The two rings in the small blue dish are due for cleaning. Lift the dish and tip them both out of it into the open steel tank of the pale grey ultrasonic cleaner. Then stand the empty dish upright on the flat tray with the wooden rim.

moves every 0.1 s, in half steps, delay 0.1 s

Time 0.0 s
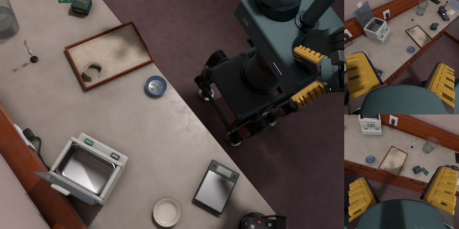C571 R522682446439559447422466552087e628648506 L584680333416554511517506598087e699646367

hold
L496506502
L490516506
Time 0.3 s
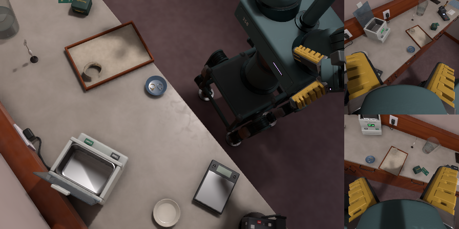C571 R522682446439559447422466552087e628648506 L584680333416554511517507598087e699646367

L480532512500498500500
L468550520502496498500
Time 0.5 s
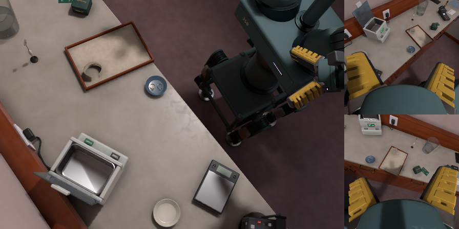C571 R522682446439559447422466552087e628648506 L583683333416554511517506598087e699646366

L456568528502494498500
L448580532502492498500
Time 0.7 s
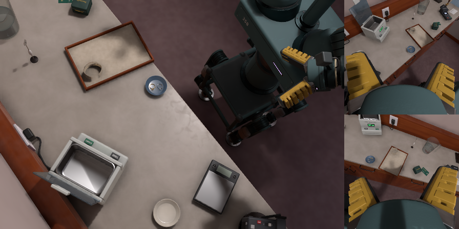C571 R522682446439559447422466552087e628648506 L579689336417554510515506599087e697645365

L450582532500492498500
L452576530500494498500
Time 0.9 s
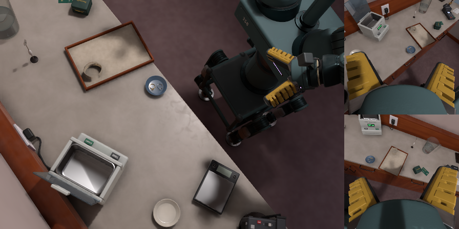C571 R522682446439559447422466552087e628648506 L574697339417555508513505599087e692644361

L458566526502494500500
L470548518
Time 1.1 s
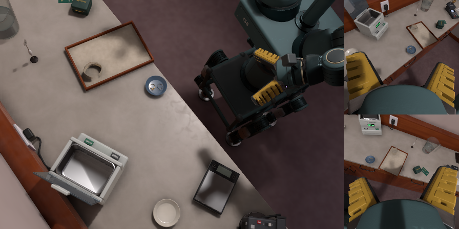C571 R522682446439559447422466552087e628648506 L569705342417555506511505599087e686643357

L484530510500498500500e474500480
L490518506500498500500e482500488
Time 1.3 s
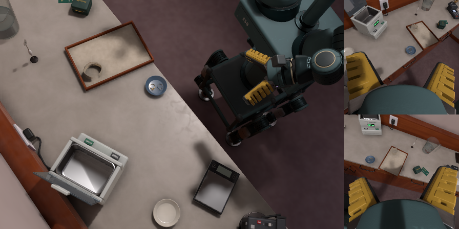C571 R521682445439559447421466552087e628648506 L566709344417555506509504599087e681643352

L490512504e490504480
L488510506500498500500
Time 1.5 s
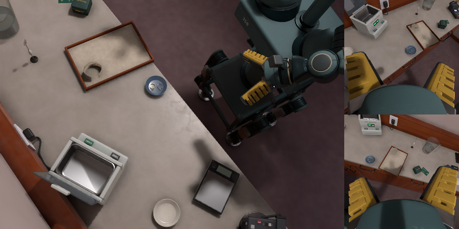C571 R522682446439559447422466552087e628648506 L565711345417555505509504600087e679643351

L492516506500498498500
L494516510e482494504
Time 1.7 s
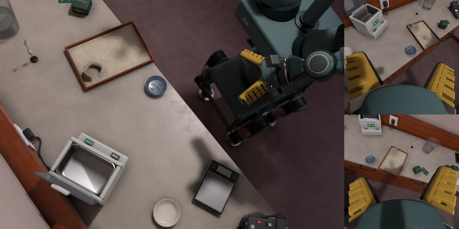C571 R521682445439559447422466552087e628648506 L564712345417555505508504600087e678644348

L492516510e468482528
L486520506e458476534
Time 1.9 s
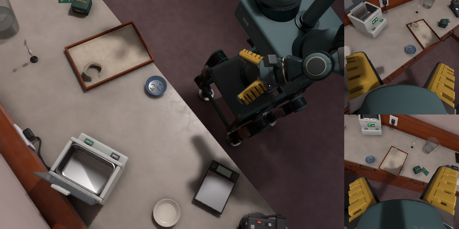C571 R522682445439559447422466552087e628648506 L563714346417556505508504600087e677644347

L484522506500498500500
L486518504500498500500
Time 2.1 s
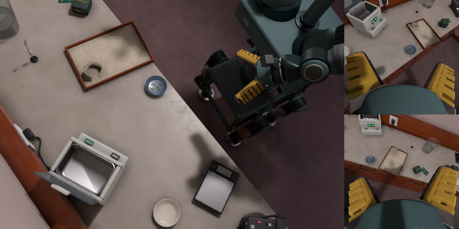C571 R522682446439559447422466552087e628648506 L562716347417556504508504600087e673642351

L486524510500498500500
L476540516502496500500
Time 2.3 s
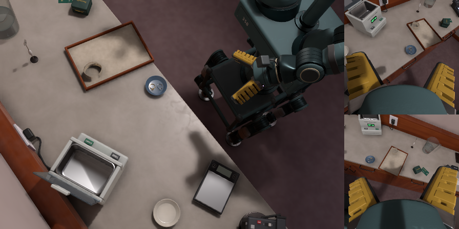C571 R521682445439559447422466552087e628648506 L560718347417556504507504600087e670641352

L466552520502496500500
L460558522500494500500
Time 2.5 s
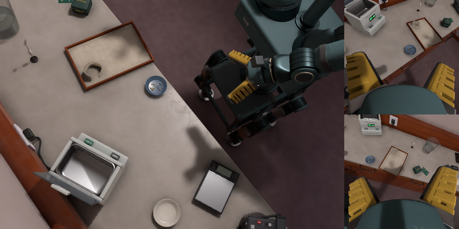C571 R522682446439559447422466552087e628648506 L558723350417556503506503600087e664640353

L456572528500494498500e378498525
L450584532502492498500e354506547
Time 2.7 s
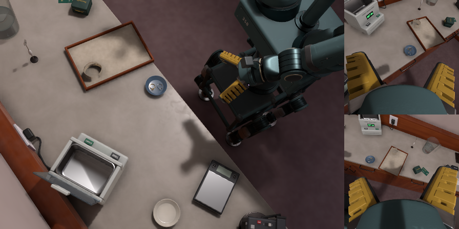C571 R521682445439559447422466552087e628648506 L553729352417556501503503600087e654640353

L442590536502492498500e339516571
L440590535502492498500e341532589
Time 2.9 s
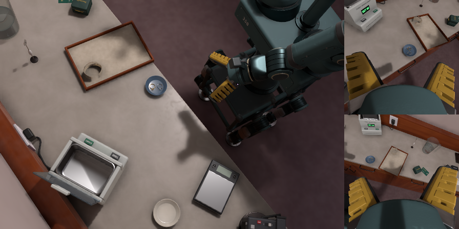C571 R522682446439559447422466552087e628648506 L548739356418557500501502600087e639640358

L442590534502492498500e349546605
L444590536502492498500e361564615
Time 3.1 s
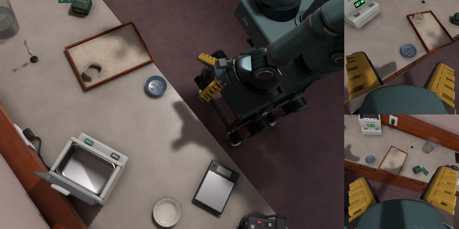C571 R521682446439559447422466552087e628648506 L542748359419558498498501600087e622643367

L444590536502492498500e375576619
L446586534500492498500e395588627
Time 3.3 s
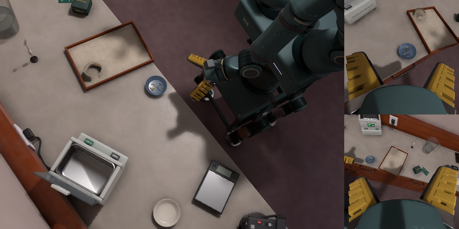C571 R522682446439559447422466552087e628648506 L536758363419559496495501600087e607649378

L452576530500492500500e417594631
L460564526502494500500e441592625
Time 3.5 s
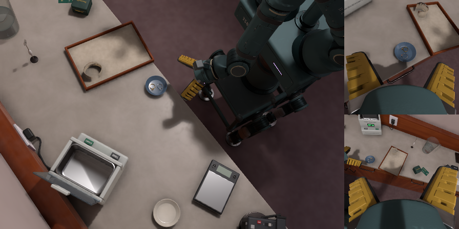C571 R521682445439559447422466552087e628648506 L530767366420559494493501600087e596658391

L472542518e467570590
L484528512e484546558
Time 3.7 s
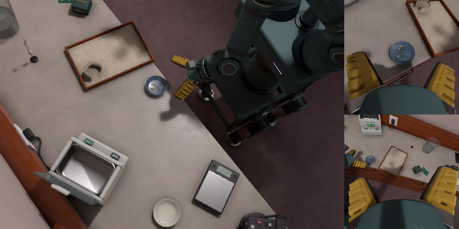C571 R521682446439559447422466552087e628648506 L526773369420559493491500600087e589668404

L494512506500498500500
hold
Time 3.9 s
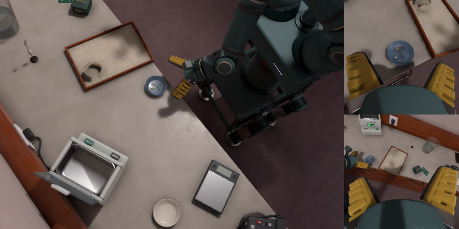C571 R521682446439559447422466552087e628648506 L525775370420559493491500600087e587673411

hold
hold
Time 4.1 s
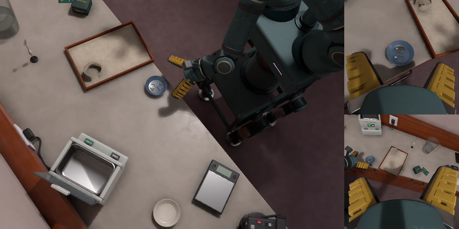C571 R521682446439559447422466552087e628648506 L525775370420559492490500600087e587674412

L494506498
L486516498e486522506
L474528496e478540516
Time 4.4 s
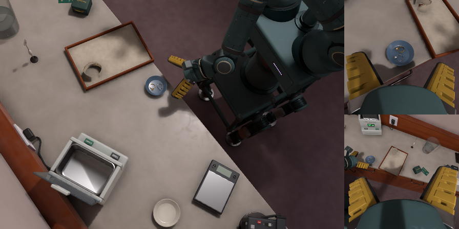C571 R522682446439559447422466552087e628648506 L524775370420559492490500600087e587675412

L464538496e474552518
L464542496e474556516
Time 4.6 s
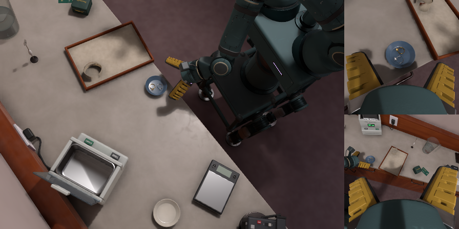C571 R522682446439559447422466552087e628648506 L522778370420559492490500600087e585679413

L466540496e476554516
L472530498e482544514
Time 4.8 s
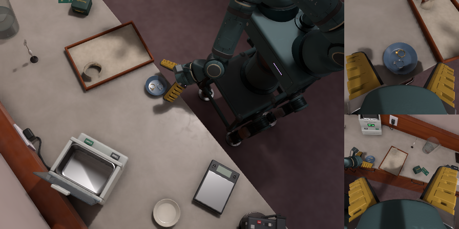C571 R521682446439559447422466552087e628648506 L518783369420560492490500600087e582685415

L480522498500500500460e488534510
L488516498500500500460e492526506
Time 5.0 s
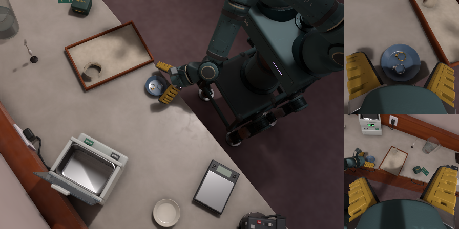C571 R521682446439559447422466552087e628648506 L515786369420560492490500600087e580689416

L492510498500500500460
hold
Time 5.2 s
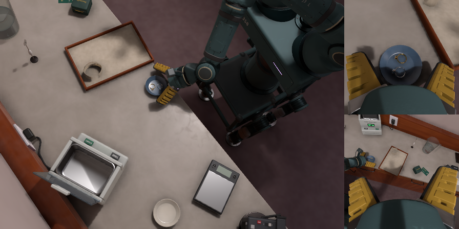C571 R521682446439559447422466552087e628648506 L513788369420560492490500600087e579692417

hold
L500500500500500500460
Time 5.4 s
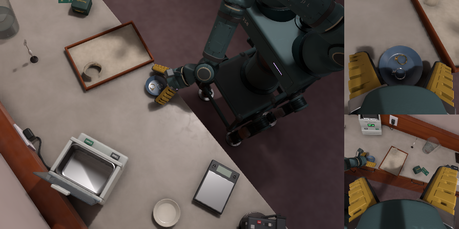C571 R521682446439559447422466552087e628648506 L512788369420559492490500600075e579693417

L498502502500500500490
L498502502500500500490
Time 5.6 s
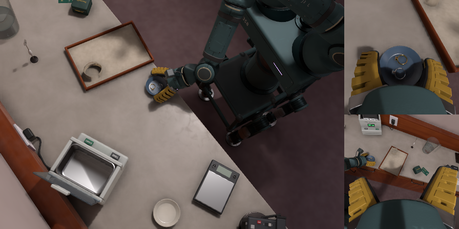C571 R522682446439559447422466552087e628648506 L513788369420559492490500599067e579693417

L500502502500500500490
hold
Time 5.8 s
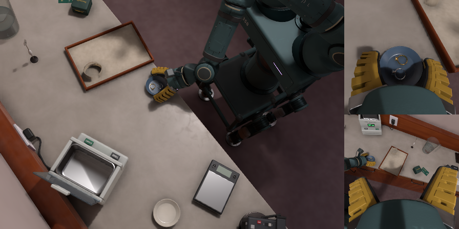C571 R522682446439559447422466552087e628648506 L513788369420559492490500599066e579693417

hold
hold
L500496500
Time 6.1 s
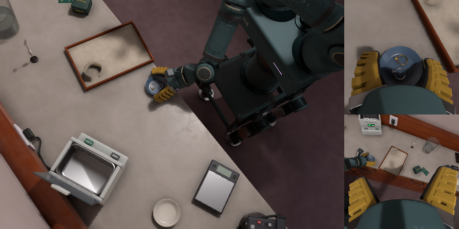C571 R522682446439559447422466552087e628648506 L513788369420559492490500599066e579693418

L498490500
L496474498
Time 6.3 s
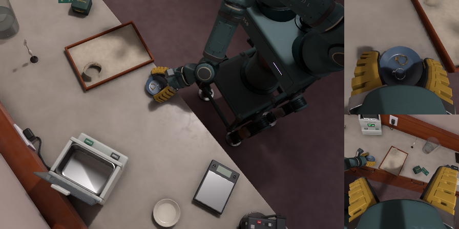C571 R521682446439559447421466552087e628648506 L513788369420560492490500599066e579693417

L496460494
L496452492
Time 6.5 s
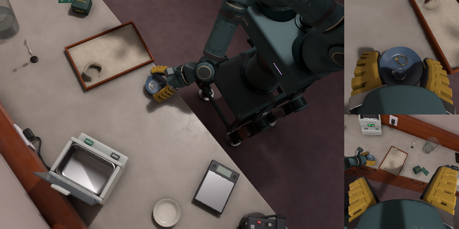C571 R521682446439559447421466552087e628648506 L512785369420559492490500599068e580691417

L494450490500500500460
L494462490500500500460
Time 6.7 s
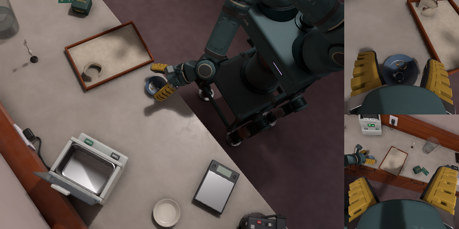C571 R522682446439559447422466552087e628648506 L512780368420559492490500599073e581686415

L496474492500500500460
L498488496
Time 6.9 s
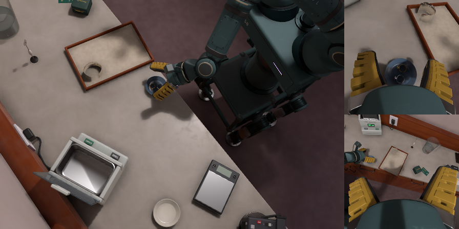C571 R522682446439559447422466552087e628648506 L511776367420559492490500599073e583682414

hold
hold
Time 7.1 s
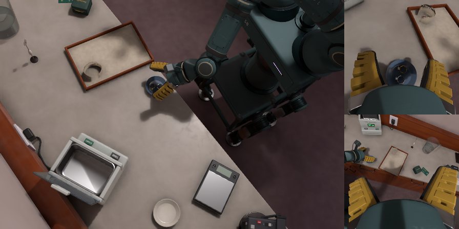C571 R522682446439559447422466552087e628648506 L511775366420559492490500599073e583681413

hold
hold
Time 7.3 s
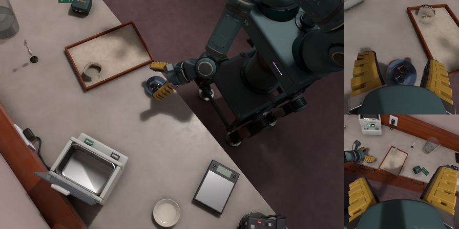C571 R522682446439559447422466552087e628648506 L511775366420559492490500599073e583681413

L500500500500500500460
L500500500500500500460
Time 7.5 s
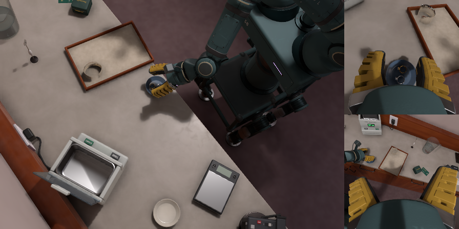C571 R522682446439559447422466552087e628648506 L511775366420559492490500599041e583681413

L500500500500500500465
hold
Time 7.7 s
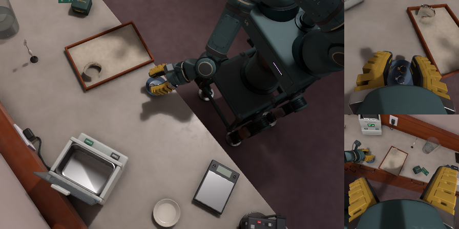C571 R521682446439559447422466552087e628648506 L511775366420559492490500599033e583681413

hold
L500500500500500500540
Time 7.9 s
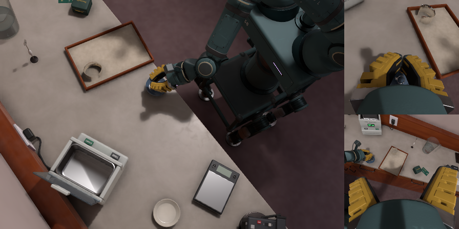C571 R522682446439559447422466552087e628648506 L511775366420559492490500599000e583681413

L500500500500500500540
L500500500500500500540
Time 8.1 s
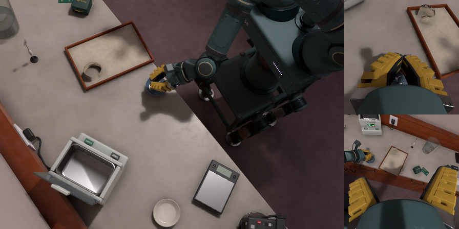C571 R521682446439559447422466552087e628648506 L511775366420559492490500599000e583681413

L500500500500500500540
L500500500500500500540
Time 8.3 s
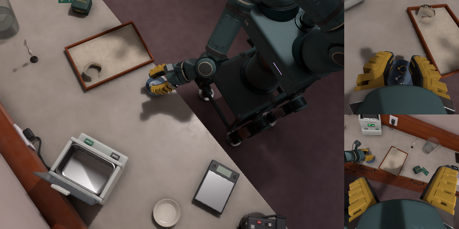C571 R522682446439559447422466552087e628648506 L511775366420559492490500599040e583681413

L500500500500500500540
L500500500500500500540
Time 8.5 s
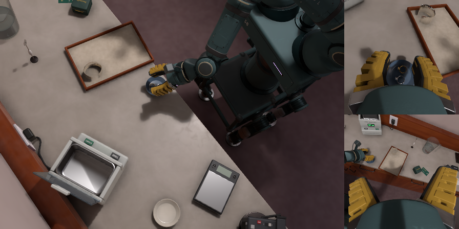C571 R522682446439559447422466552087e628648506 L511775366420559492490500599041e583681413

L500500500500500500540
L500500500500500500523
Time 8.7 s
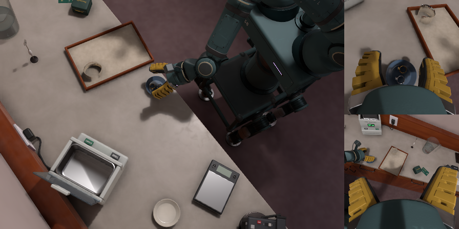C571 R522682446439559447422466552087e628648506 L511775366420559492490500599075e583681413

hold
hold
